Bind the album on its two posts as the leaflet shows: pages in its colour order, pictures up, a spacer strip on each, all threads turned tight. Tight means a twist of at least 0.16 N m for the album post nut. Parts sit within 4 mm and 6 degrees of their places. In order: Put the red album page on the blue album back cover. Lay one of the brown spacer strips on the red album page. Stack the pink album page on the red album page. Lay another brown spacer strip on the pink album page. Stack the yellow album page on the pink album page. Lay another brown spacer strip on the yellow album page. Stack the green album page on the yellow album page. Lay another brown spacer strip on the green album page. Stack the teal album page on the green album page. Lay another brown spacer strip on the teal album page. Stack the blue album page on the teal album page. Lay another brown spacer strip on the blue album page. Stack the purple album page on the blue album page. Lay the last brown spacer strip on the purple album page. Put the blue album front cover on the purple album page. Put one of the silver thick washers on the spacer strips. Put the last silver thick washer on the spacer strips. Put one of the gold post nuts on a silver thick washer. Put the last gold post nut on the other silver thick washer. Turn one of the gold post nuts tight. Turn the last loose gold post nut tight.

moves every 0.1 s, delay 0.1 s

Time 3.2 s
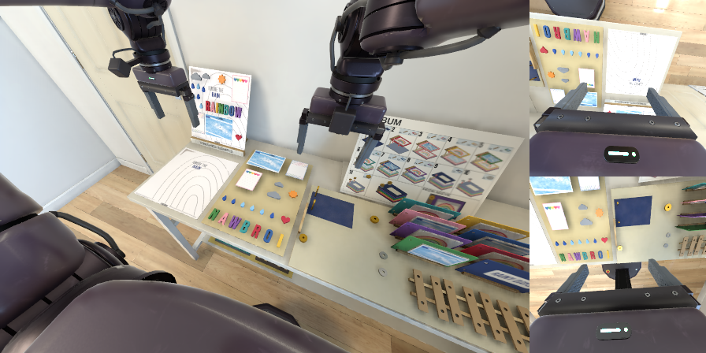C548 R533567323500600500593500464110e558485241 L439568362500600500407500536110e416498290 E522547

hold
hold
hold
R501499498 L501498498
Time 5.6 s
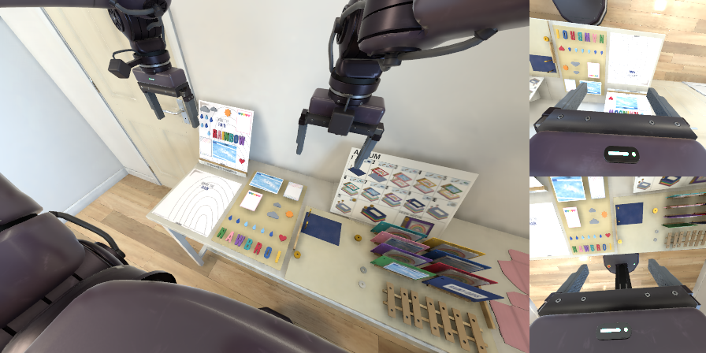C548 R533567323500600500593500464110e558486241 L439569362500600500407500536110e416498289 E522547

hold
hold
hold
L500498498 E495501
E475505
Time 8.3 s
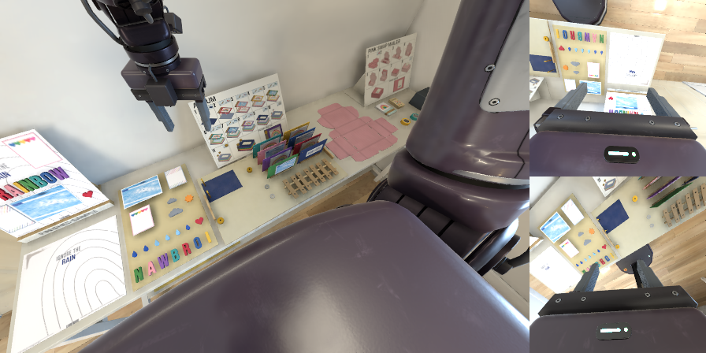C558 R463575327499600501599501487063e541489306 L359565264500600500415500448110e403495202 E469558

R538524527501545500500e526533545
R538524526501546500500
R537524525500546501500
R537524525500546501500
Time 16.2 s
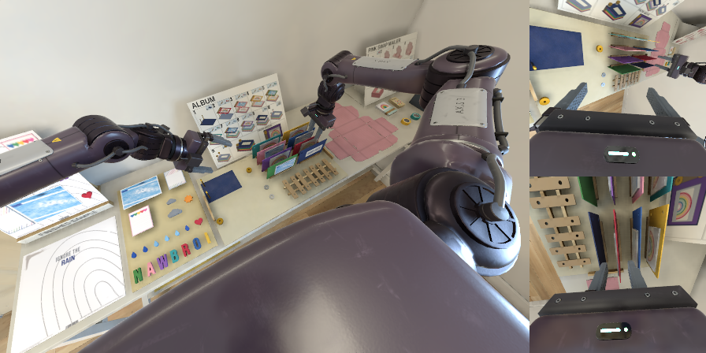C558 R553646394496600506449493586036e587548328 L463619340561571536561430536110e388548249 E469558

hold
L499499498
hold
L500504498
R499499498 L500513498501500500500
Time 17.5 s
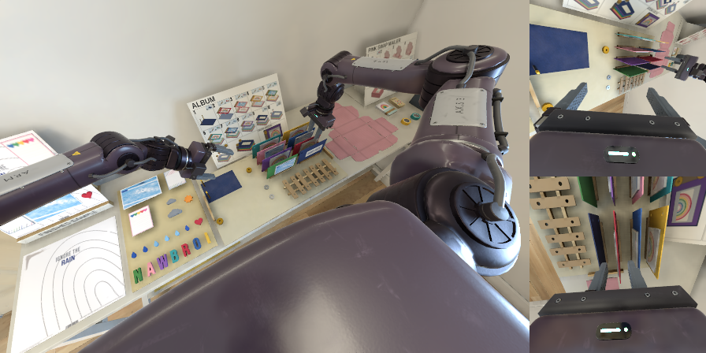C558 R552646394496600506449493586036e587548328 L463629339561571536561429536110e388554249 E469558

hold
R499498497
R500497497
hold
hold
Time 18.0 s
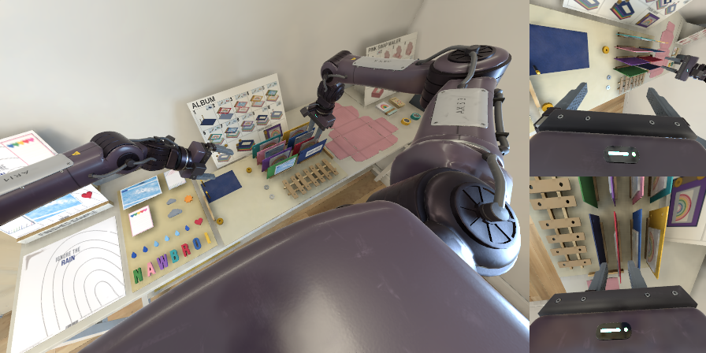C558 R552645394496600506449493586036e587548328 L463628339561571536561429536110e388553249 E469558

R499499498
R499500498
R499509499
R500520499
R499525500
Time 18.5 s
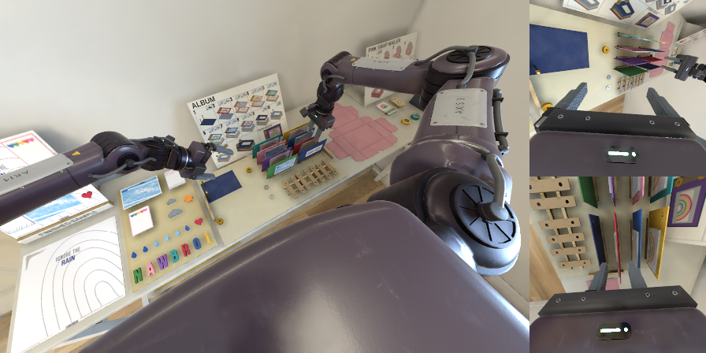C558 R552649394496600506449493586036e586550329 L463628340561571536561429536110e388553250 E469558

R499524500501500500464
R499514499
R500503499
R499498499500500500500
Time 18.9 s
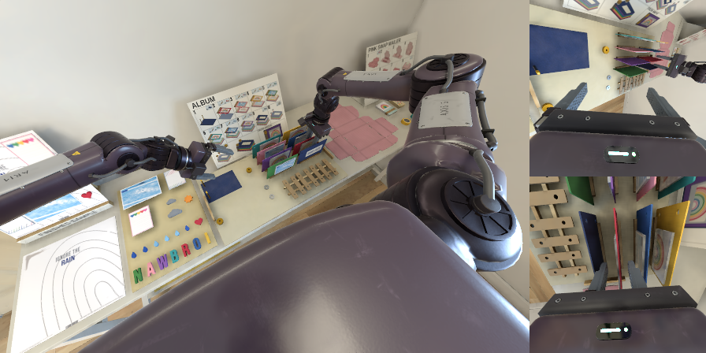C559 R552657394496600506449493586036e584552330 L463629339561571536561429536110e388553249 E469558

hold
R500499498
R500498498
R500491497
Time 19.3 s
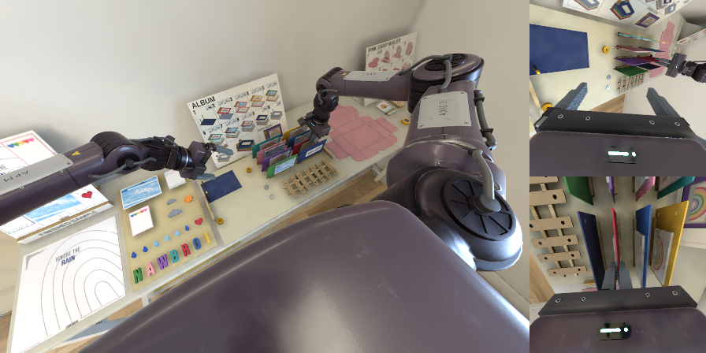C558 R552657395496600506449493586005e584552330 L463628339561571536561429536110e388553249 E469558

R501479497
R501461496
R501446494
R499439492499502500500e508482493
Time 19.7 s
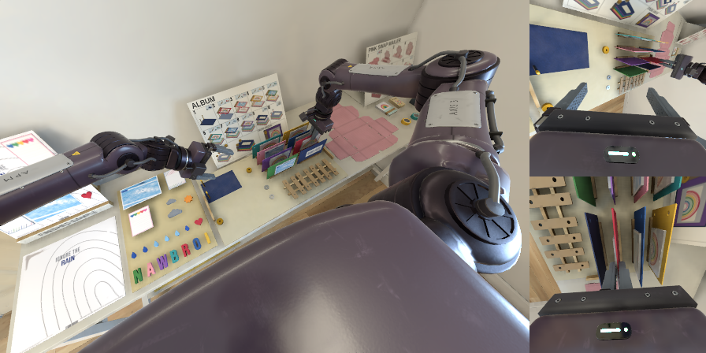C559 R552645394496600506449493586005e589548327 L463628339561571536561429536110e388553249 E469558

R496442489497505500500e502484497
R484462480492511501500e495489502
R472486471487518503500e486494509
R466498467486522504500e484493510
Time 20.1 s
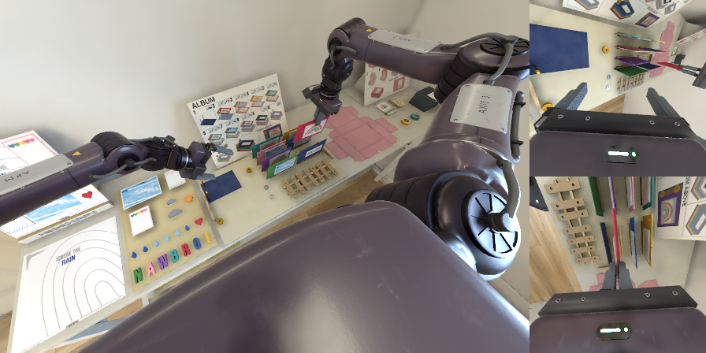C558 R548626388495600499460498592005e589543327 L463629340561571536561429536110e388554250 E469558

R465500466486523504500e487495508
R466499466486523504500e489499507
R466500465485523504500e492498505
R465500466485522504500e495502504
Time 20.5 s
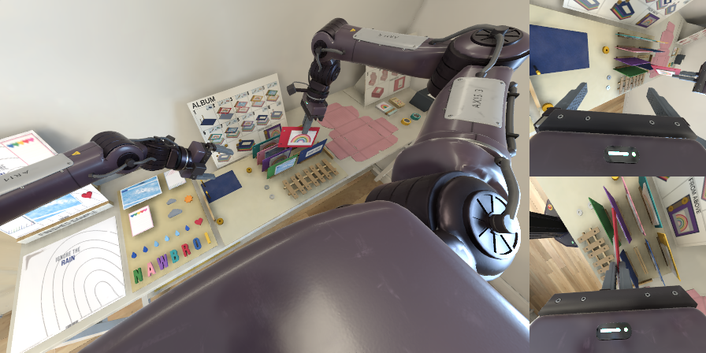C558 R533626373486597481493518598005e586542328 L463628339561571536561429536110e388553249 E469558

R464499467486522504500e497506503
R464500467486523504500e500509501 L502500500
R464499467486523505500e504509498 L505501502
R464499468486523505500e506509497 L510502504
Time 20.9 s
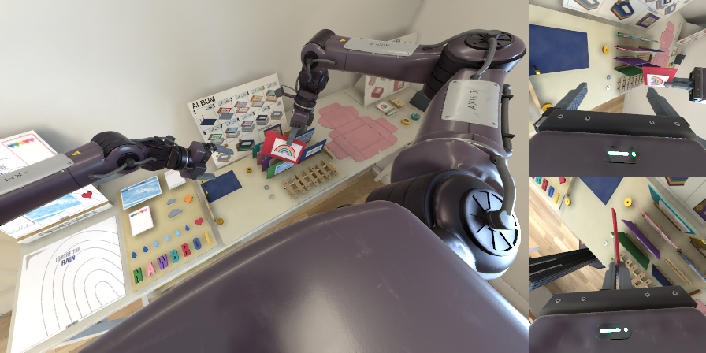C558 R518626359472591468525539589005e588545328 L464629340561571536561429536110e389554250 E469558

R464499468486523505500e507513496 L514503506
R463500469486523505500 L516503508
R464501471486523505500 L516503508
R464504474486522504500 L512502506
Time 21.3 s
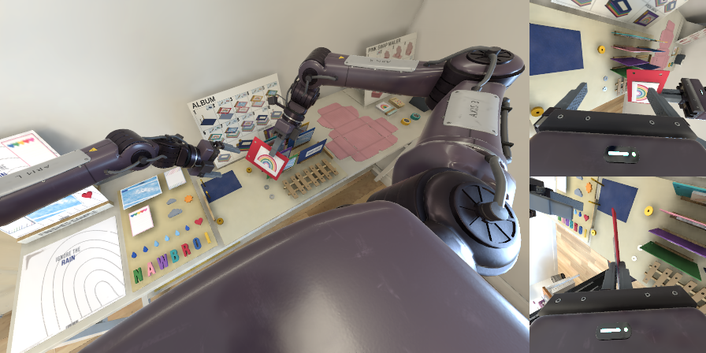C558 R502626346455581462549558565005e591550325 L470630344561571536561429536110e393556256 E469558

R465508478487521504500 L507501503
R472508484490516504500
R482505490494511503500 L500499499
R491502495497506502500 L500499499
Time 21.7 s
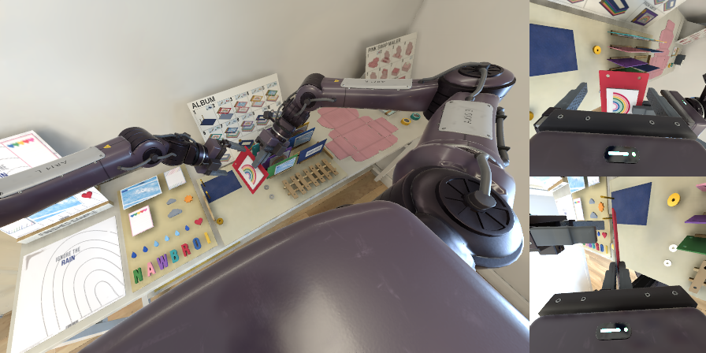C558 R489630337441572463560570539005e592554325 L473631345561571536561429536110e394556257 E469558

hold
hold
hold
L504504500500499499500
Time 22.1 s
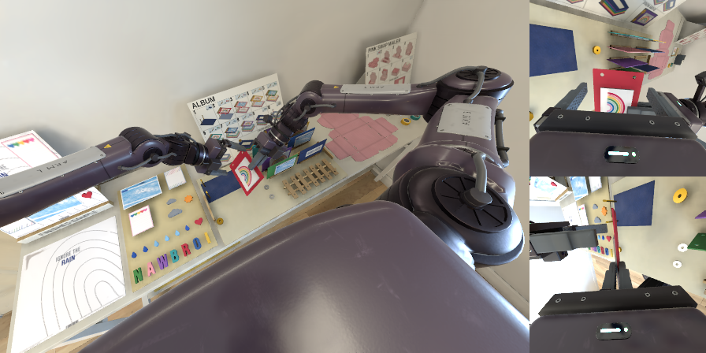C558 R488630337439570463561571536005e593555324 L473631346561571536561429536110e394556258 E469558

L508509502
L509510504500500499500
L508509504500500499478
L505505501
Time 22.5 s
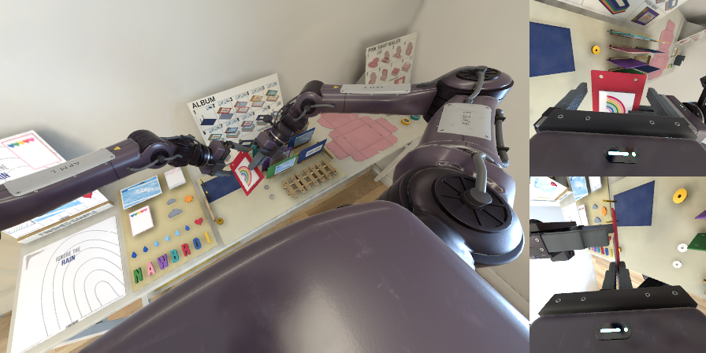C558 R488630337439570463561571536005e593555324 L476635347562570536560429536110e398560260 E469558

hold
hold
hold
L500499499
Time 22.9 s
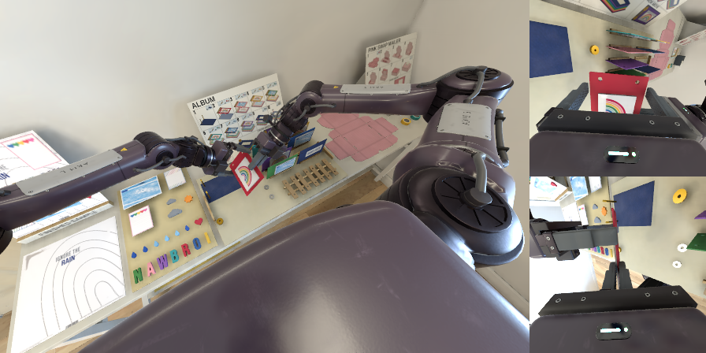C558 R488630337439570463561571536005e593555324 L477636348562570536559428536099e398560260 E469558

R500499499500500500527
hold
hold
hold
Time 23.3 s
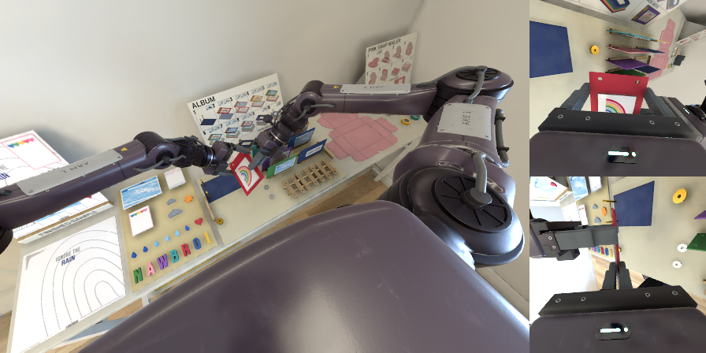C558 R488630337439570463561571536005e592555324 L477636348562570536559428536099e398560260 E469558

hold
hold
R501498499
R505493502
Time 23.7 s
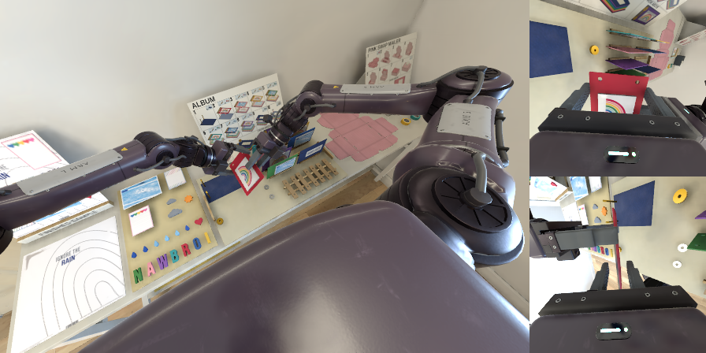C558 R488630337439570463561571536032e593555324 L477636348562570536560428536099e398560260 E469558

R512487505501499499500 L499499498500499500500
R522482507504495499500 L496501498498495501500
R530482508507489498500 L492503498495490502500
R529495503511480497500 L486506498490482503500e501495501
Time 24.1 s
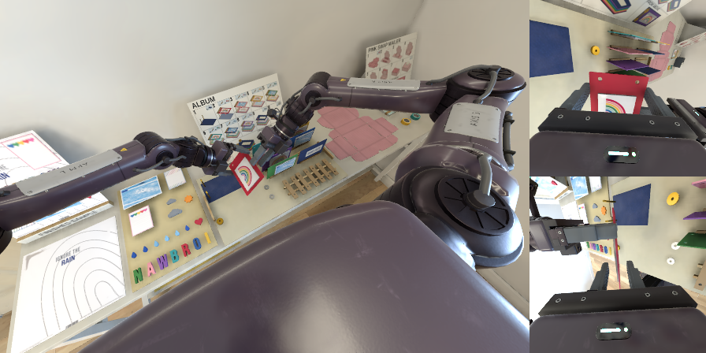C558 R493625339441572464560570540032e596553322 L476636348560571537559429539099e398560260 E469558

R524510497514474496540 L480510497485475504500e504496505
R521517494516471495540 L477511497483471504500
R522518494517471495540 L476511496483470505500
R522517494516471495540e490493508 L476510495483470505500
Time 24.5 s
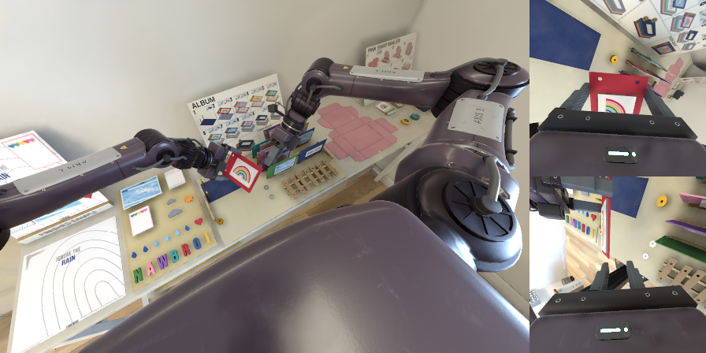C558 R506629340461584461540553575045e593551324 L467641347540583540539446575099e399559261 E469558

R523516495516471495540 L477510494482470505500
R522516496517472495540 L477510494482470505500
R522517496516472495529 L478510494482470505500
R521516497516472496500 L478510493483469505500
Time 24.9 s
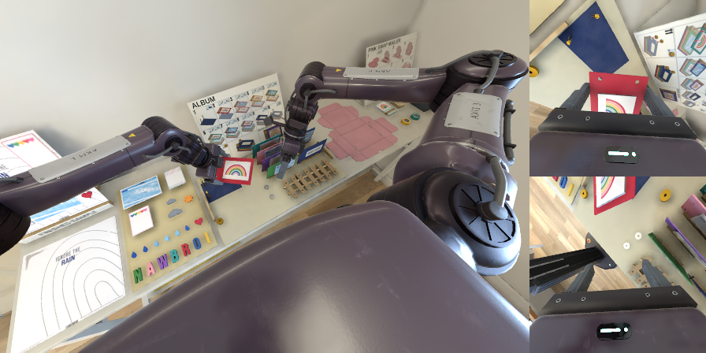C558 R516636338482594471505530595103e592549325 L457646345517594528501471596099e405560267 E469558

R521516497516471496500 L478510492483469506500e529500518
R520517497516472495500 L479510491483471505500e533500520
R519519499516474496500 L481511492485474504500e534499519
R512531502512480497500 L487515494490483503500e528501513
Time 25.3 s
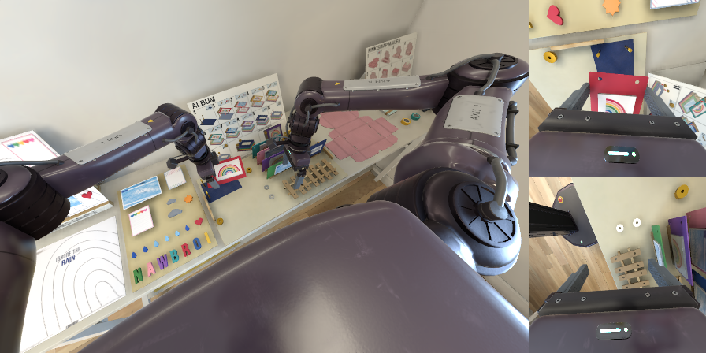C558 R525644338496599491464507593110e594550323 L448651342502600507459495591099e417560274 E469558

R505542504507487498500 L492516496496492502500e518503509
R500537504504494499500 L495513497e509503505
R498524503 L497507498
R498511500 L499503497
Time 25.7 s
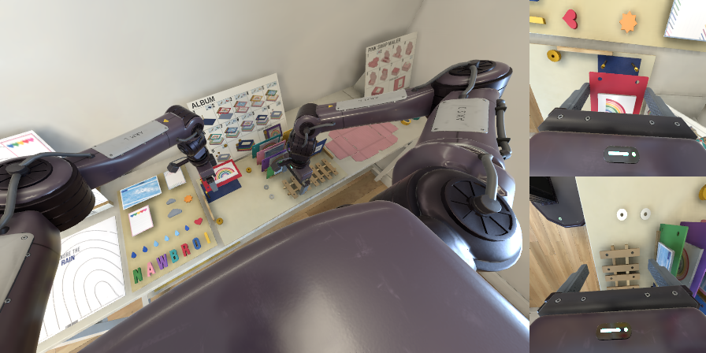C559 R527660340500600500449500586110e590554326 L444657341499600500449499586099e421560276 E469558

L500501497
hold
hold
hold
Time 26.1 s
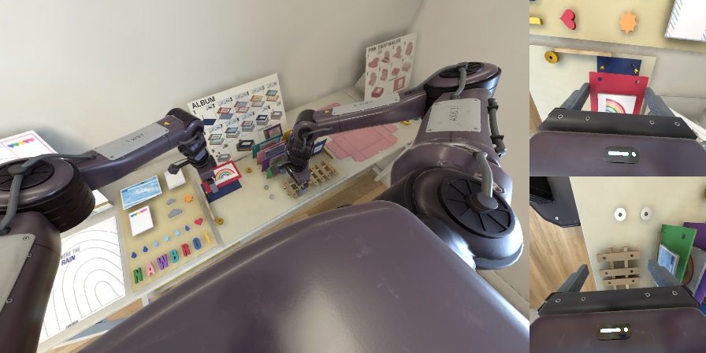C558 R527661340499600500449499586110e590554327 L444658341499600501449499586099e421561276 E469558

hold
hold
hold
hold
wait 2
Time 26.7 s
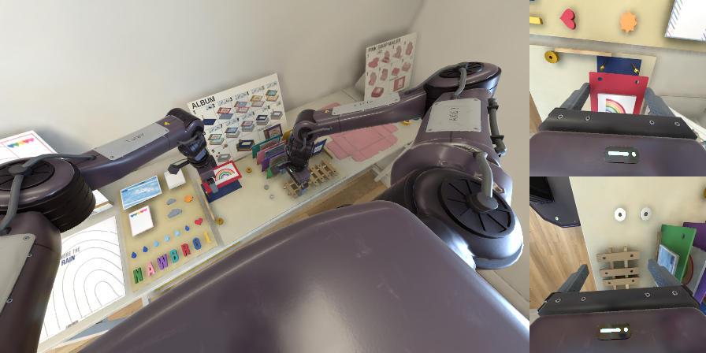C558 R527661340499600500449499586110e590554326 L444658341499600501449499586099e421561276 E469558

L497500497500500499500
L495501496
L494501495
L494502495
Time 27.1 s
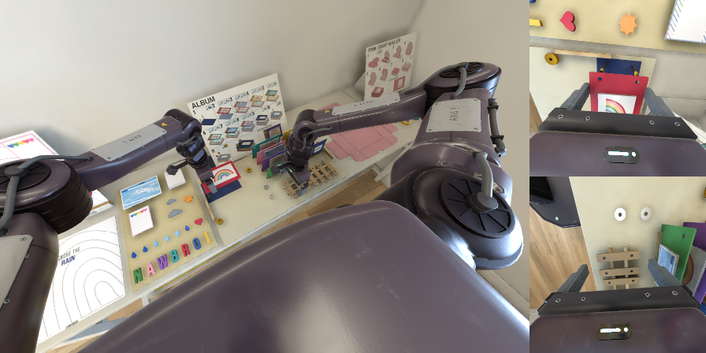C558 R527661340499600500449499586110e590554326 L443658340500600500449500586099e420561275 E469558

L496502496499499500500
L498503497
L500503498500500500500
R500500499 L500503498
